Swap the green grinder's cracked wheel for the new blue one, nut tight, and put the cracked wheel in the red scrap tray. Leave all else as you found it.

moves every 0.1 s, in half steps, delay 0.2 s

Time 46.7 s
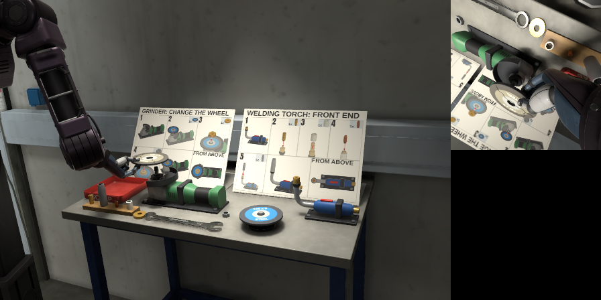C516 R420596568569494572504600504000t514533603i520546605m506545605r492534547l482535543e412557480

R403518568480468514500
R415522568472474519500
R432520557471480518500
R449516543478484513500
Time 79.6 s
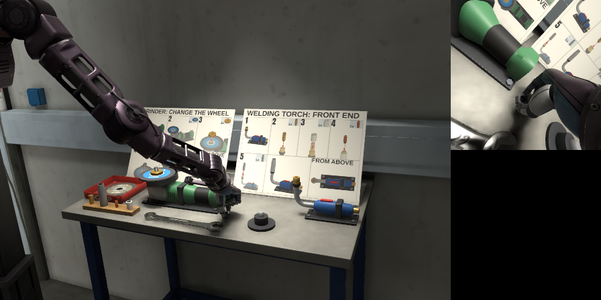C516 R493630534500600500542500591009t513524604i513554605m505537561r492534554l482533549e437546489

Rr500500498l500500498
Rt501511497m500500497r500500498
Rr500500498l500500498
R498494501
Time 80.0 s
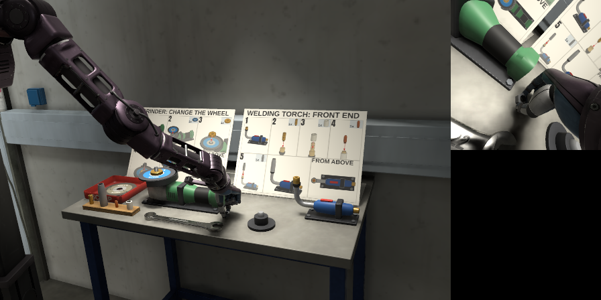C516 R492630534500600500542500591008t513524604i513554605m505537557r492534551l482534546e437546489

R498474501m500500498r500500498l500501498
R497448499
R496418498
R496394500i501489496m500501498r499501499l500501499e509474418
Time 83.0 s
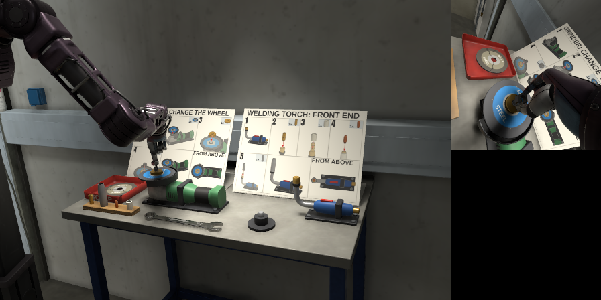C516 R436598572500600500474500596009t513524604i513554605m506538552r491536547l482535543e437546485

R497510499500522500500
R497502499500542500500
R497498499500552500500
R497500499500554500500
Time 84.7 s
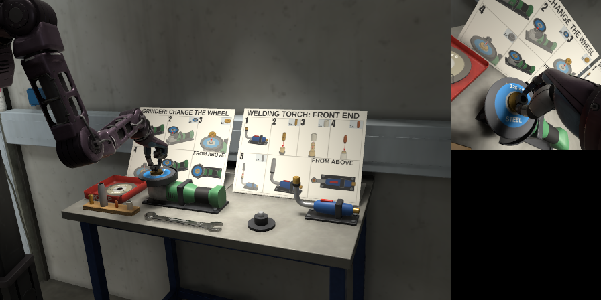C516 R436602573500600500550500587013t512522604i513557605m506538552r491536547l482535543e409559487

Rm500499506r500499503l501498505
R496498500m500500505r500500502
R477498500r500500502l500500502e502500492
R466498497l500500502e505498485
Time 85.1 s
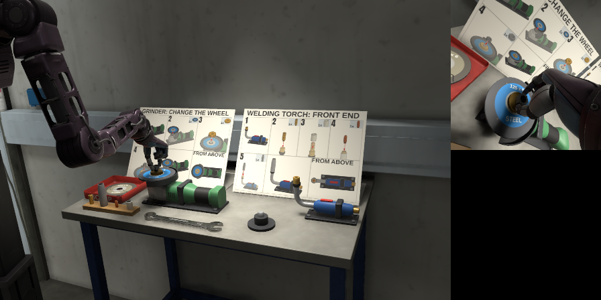C516 R436601573500600500550500587013t512521604i513558605m506536559r492534551l482533547e409559487

R500500481m500500501r500500502e522492475
R544500469i499499500r500500502
R557500489
R536500518i499494499r500500502
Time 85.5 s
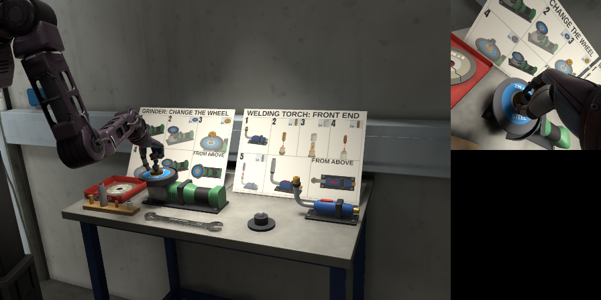C516 R434601571500600500549500587016t513521604i514563606m506536562r492534553l482533550e410558484

R487498540
R443500541i500499500
R439498511
R461498482502500499500t507506500
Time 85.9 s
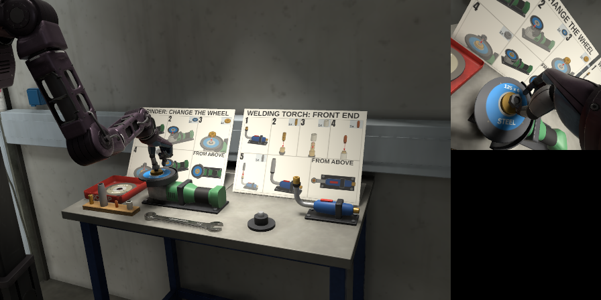C516 R438602574500600499550501587016t508518604i512558605m506536562r492534556l482533550e414557487

R510502459
R552500459t501501501
R558500488
R535502519t500499500
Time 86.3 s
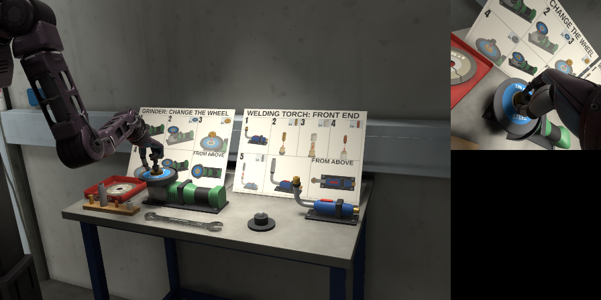C516 R433601571500600501549499587016t513521604i513563606m506536562r492534556l482533550e410558484

R485500542
R444498543
R439498511t501501500
R463498480t506506500
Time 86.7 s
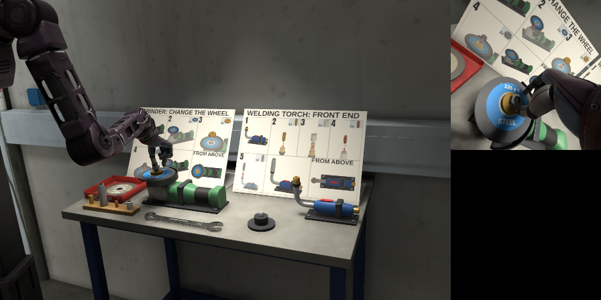C516 R438602574500600500550500587017t508517604i512558606m506536562r492534556l482533550e414558487

R512502458
R552500459
R558500488
R535500519
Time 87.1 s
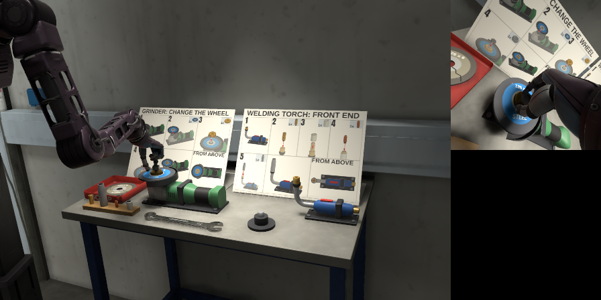C516 R434601571500600501549499587016t513521604i513563606m506536562r492534556l482533550e410558484

R484498543
R441500542
R440500513t501500500
R463498480t507506500
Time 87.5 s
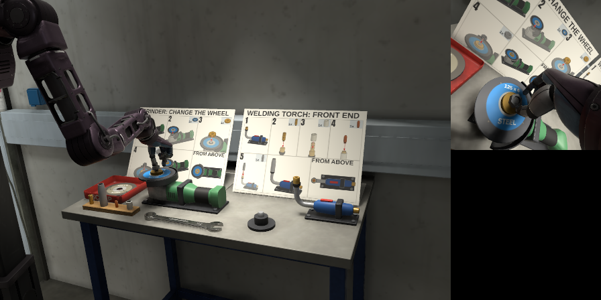C516 R438602574500600500550500587017t508518604i512558606m506536562r492534556l482533550e414557487

R512500458t502503500
R552500459t500501500
R558500488
R533502520i500494499
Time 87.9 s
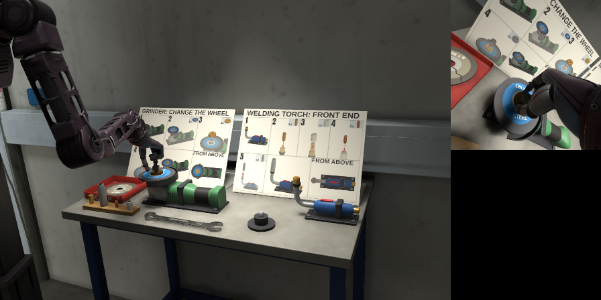C516 R434601571500600501549500587016t513521605i514563606m506536562r492534556l482533550e410558484

R485500542
R443498541
R439498511
R463498480t508505500
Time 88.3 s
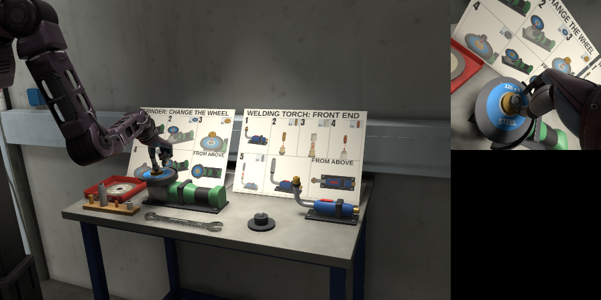C516 R438602574500600500550500587017t507518604i513558605m506536562r492534556l482533550e414558487

R512502458t503503500
R552500459t501501500
R558500488i499499500
R535502519i499494499
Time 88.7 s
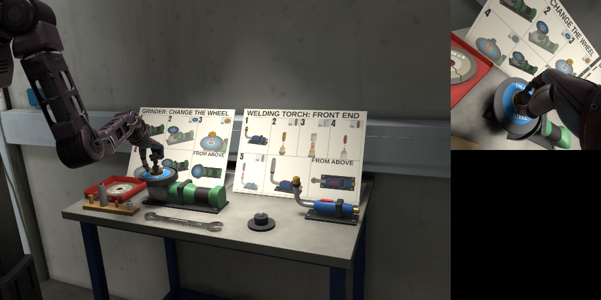C516 R434602571500600501549499587016t513521605i514562606m506536562r492534556l482533550e410558484

R485498542
R442498544
R438498514
R463498480t507506500
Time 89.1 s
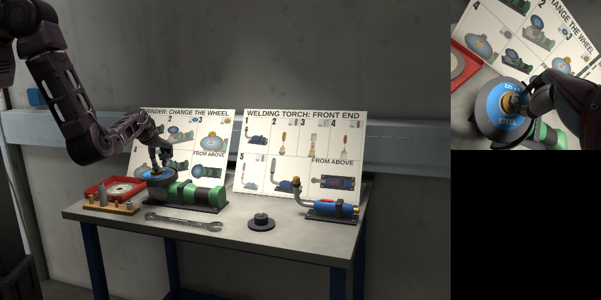C516 R438602574500600500550500587016t508518605i513558605m506536562r492534556l482533550e414557487

R512502458e516492457
R552500459t500501500
R558500488i499499500
R535502519
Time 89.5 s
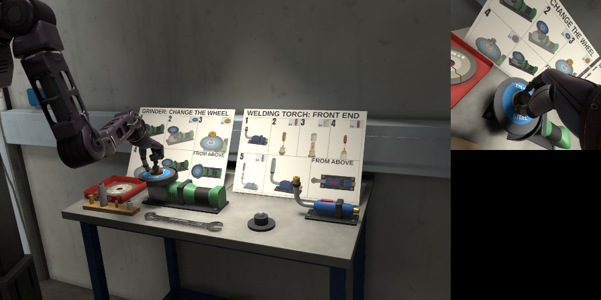C516 R434602571500600501549499587016t513521605i514562606m506536562r492534556l482533550e411558484

R483500541
R441498542
R437498512
R461498482t507505500
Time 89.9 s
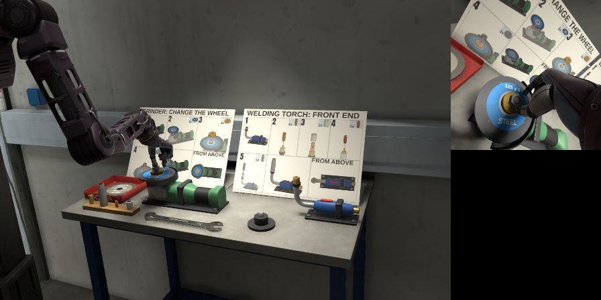C516 R438603574500600500550500587016t507518605i512558605m506536562r492534556l482533550e415557487

R515500458
R552500459
R558502488
R535502519i500494499
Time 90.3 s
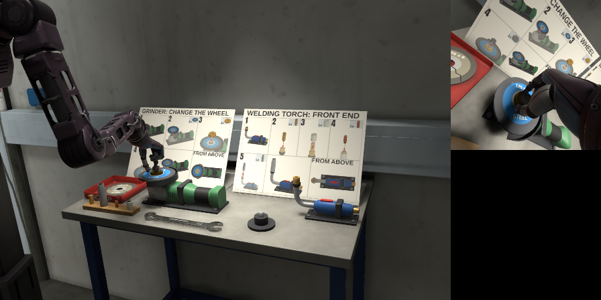C516 R434602571500600501549499587016t513520605i513563606m506536562r492534556l482533550e411558484

R484498543
R446498542i500499500
R461498512
R494498483
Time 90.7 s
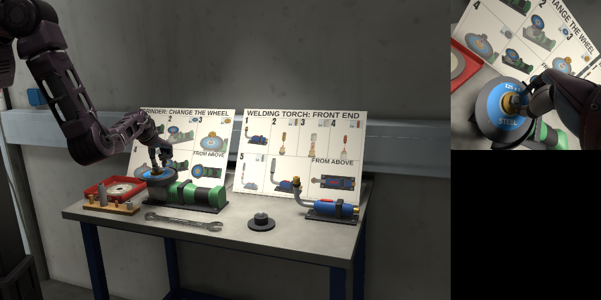C516 R438603574500600500550500587017t508518605i513558605m506536562r492534556l482533550e415557487

R513500478t503505499
R507500489t501502500
Rt500500499
Rt499499500
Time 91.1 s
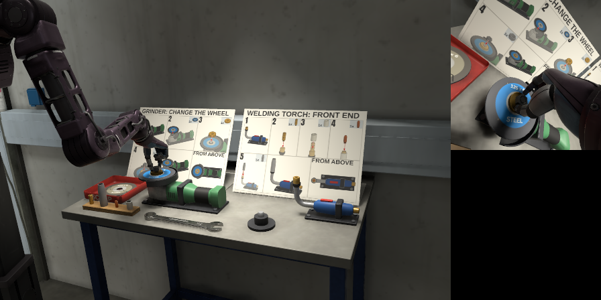C516 R436602573500600500550500587013t513521604i513558605m506536562r492534556l482533550e413558486

hold
hold
R478500499
R466500497
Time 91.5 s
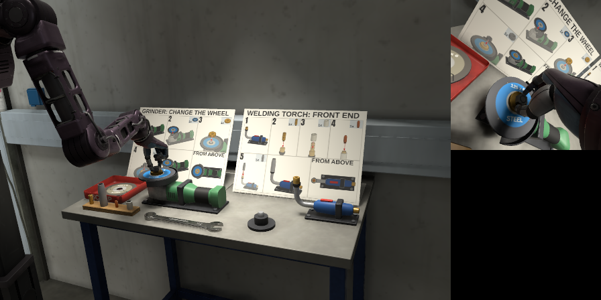C516 R436602573500600500550500587014t512520604i513558605m506536562r492534556l482533550e413558486

R499500482i500499500
R541500471
R557500489
R536502518i500493499
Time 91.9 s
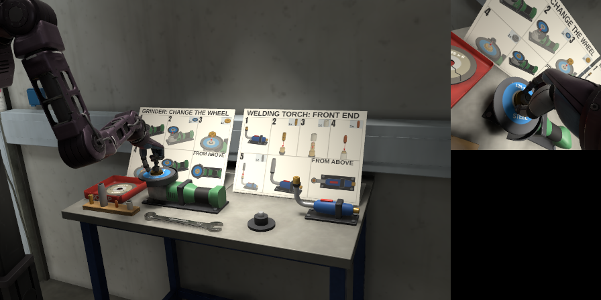C516 R434602571500600500549500587017t512520604i513563606m506536562r492534556l482533550e411558484

R487498540i500497499
R443498541i500499500
R440498513t501501500i500501500
R461498482t507506500
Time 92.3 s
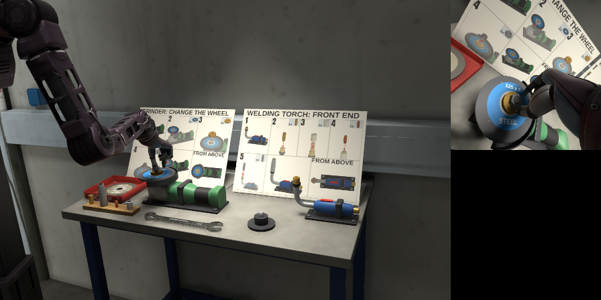C516 R438603574500600500550500587016t508518604i513557605m506536562r492534556l482533550e415557487

R513500460t503503500
R552500459t501501500
R558502488
R535502519i499494499
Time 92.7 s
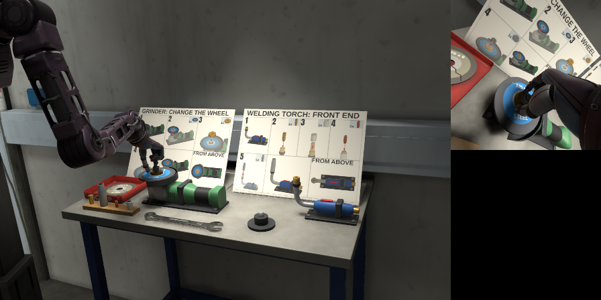C516 R434602571500600501549499587016t513521605i514562606m506536562r492534556l482533550e411558484

R484498543
R443498541i500499500
R439498511
R463498480t507506500
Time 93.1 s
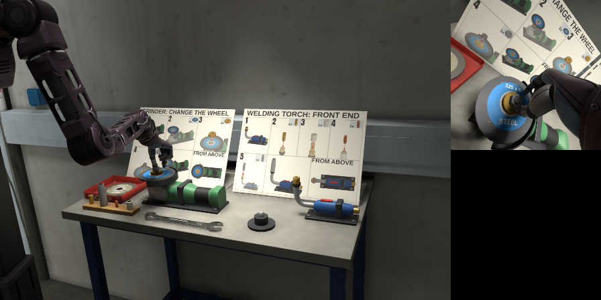C516 R438603574500600500550500587017t507518605i512558605m506536562r492534556l482533550e415557487

R512500458
R552500459t500501500
R558502488
R535502519
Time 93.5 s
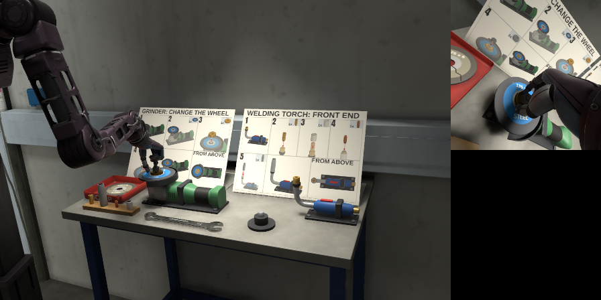C516 R434602571500600501549499587016t513521605i514562606m506536562r492534556l482533550e411558484

R484498543
R443498541
R439498511e473508502
R463498480t508506500
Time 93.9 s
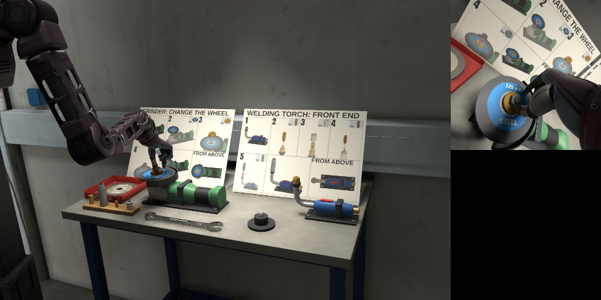C516 R438603574500600500550500587017t507518605i513558605m506536562r492534556l482533550e415557487

R513502460t503503500
R552502459t501501500
R558500488
R535500519t499499500i499494499
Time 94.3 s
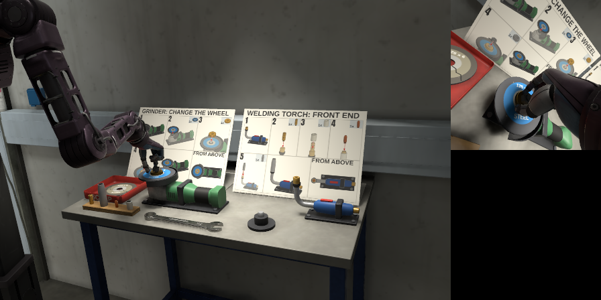C516 R434603571500600501549499587015t513521605i514562606m506536562r492534556l482533550e412558484

R485498542
R443500541
R437500512
R461498482t507506499
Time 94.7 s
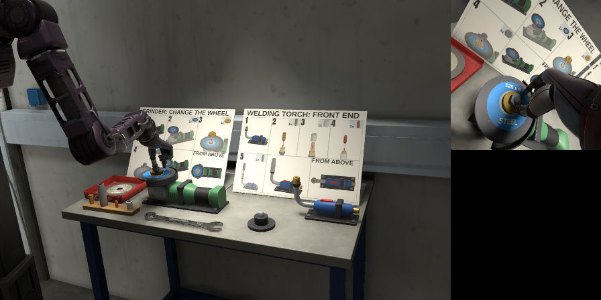C516 R438603574500600500550500587017t508518605i512558605m506536562r492534556l482533550e416557487

R512500458t503503499
R552500459t501501500
R558502488
R535502519
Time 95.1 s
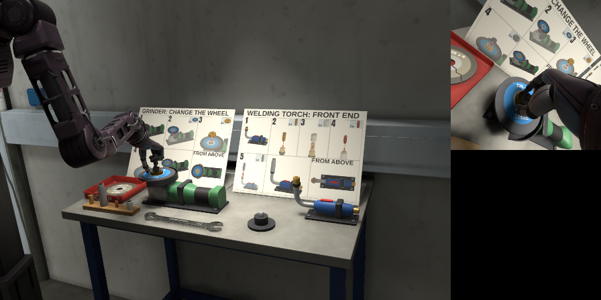C516 R433603571500600501549499587016t513521604i514562606m506536562r492534556l482533550e412558484

R485498542
R444498543
R440498513
R461498482t508506500
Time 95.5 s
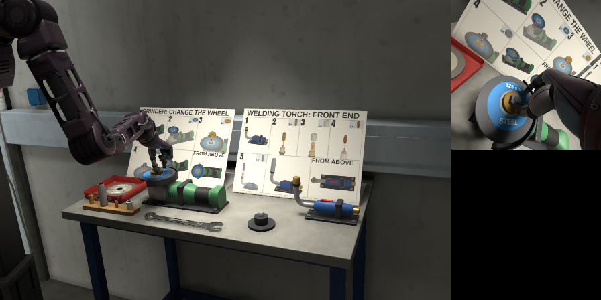C516 R438603574500600500550500587017t508518605i512558605m506536562r492534556l482533550e416557487

R510500459
R552500459t500501500
R557500487i500498500
R535502516i500494499
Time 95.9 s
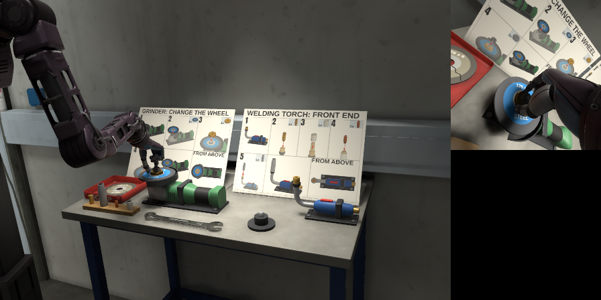C516 R434603571500600501549499587016t513521605i513563606m506536562r492534556l482533550e412558484

R496498524
R465498512
R466498502
R484500500
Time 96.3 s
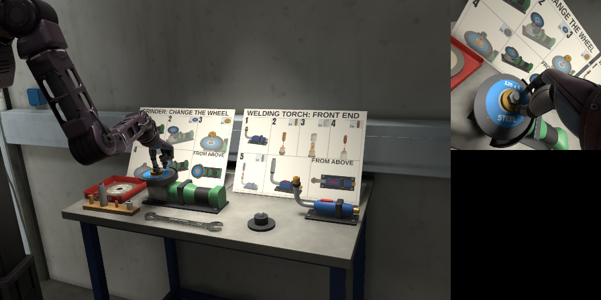C516 R439603572500600500550500587014t512521605i513558605m506536562r492534556l482533550e416557486

hold
hold
hold
hold
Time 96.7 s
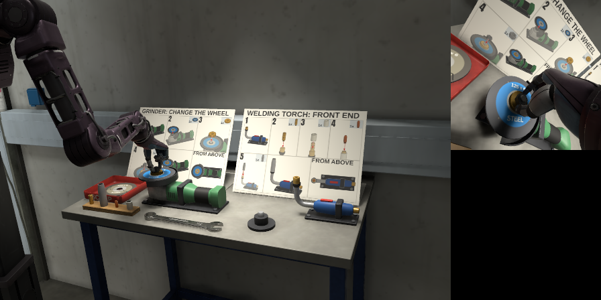C516 R436603572500600500550500587014t512521605i513558605m506536562r492534556l482533550e414557486

hold
R497472499
R496448493
R488448465500494500500
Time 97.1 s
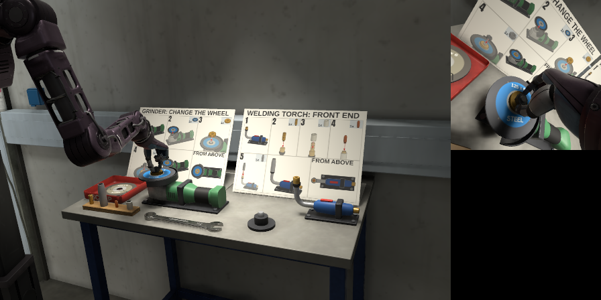C516 R436603573500600500550500587014t512521605i513558605m506536562r492534556l482533550e414557486

R479464438500488500500
R477480430500488500500
R480490440500490500500
R488496468
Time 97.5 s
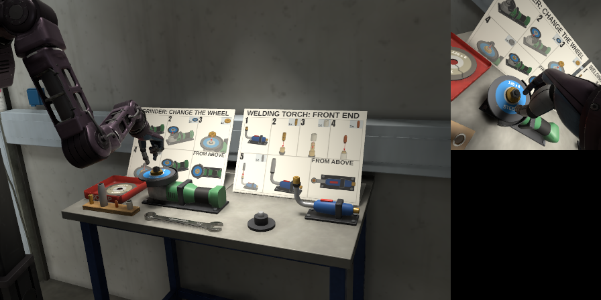C516 R434593564500600500545500589014t512521605i513558605m506536562r492534556l482533550e416556478

hold
R498502501
hold
B500499501
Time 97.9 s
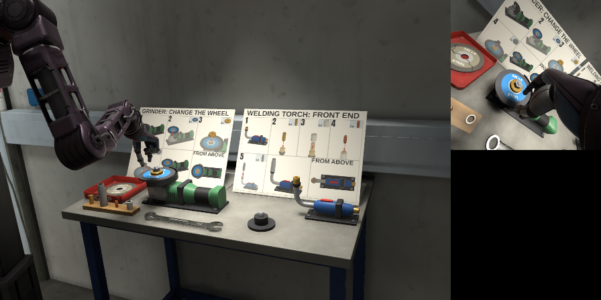C516 R432592558500600501542499591014t512521605i513558605m506536562r492534556l482533550e416554469

R498498501 B498494507
B495484518
B491472530
B489461541
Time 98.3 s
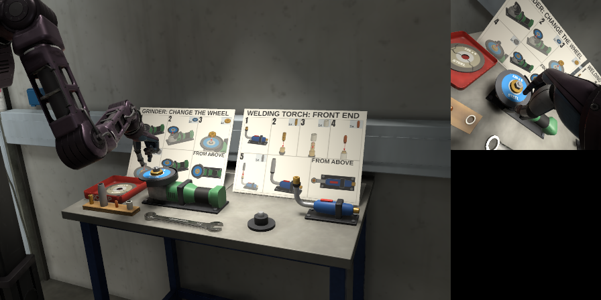C516 R432592558500600500541500591014t512521605i513558605m506536562r492534556l482533550e417554469

B487452550
B486447556
B485445559
B485446559
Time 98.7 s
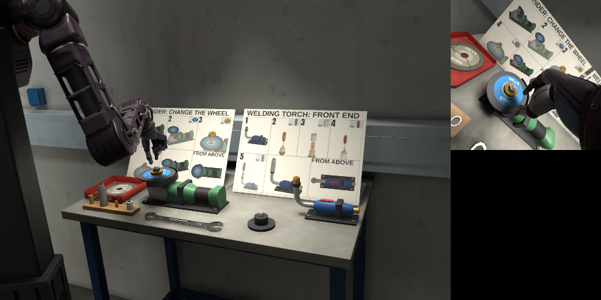C516 R438592562500600500529500596014t512521605i513558605m506536562r492534556l482533550e433554472

B486450554
B488457547
B490465537
B493475526
